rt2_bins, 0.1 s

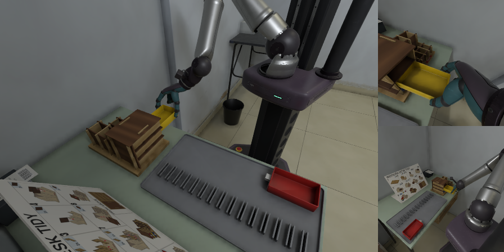R 463 -220 86, 40 15 -90, 35 -94 -1, 76, tips 16 1 125, 24 92 125, 6 92 125, -10 43 56, -22 42 51. Base. Camera 767 361 558, -44 -61 -66, -79 61 -5

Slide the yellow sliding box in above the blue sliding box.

0 136 130 127 128 128 128 92 128 128 128 128 128 128 128 128 128 128 128 128 128 128 128 128 128 128
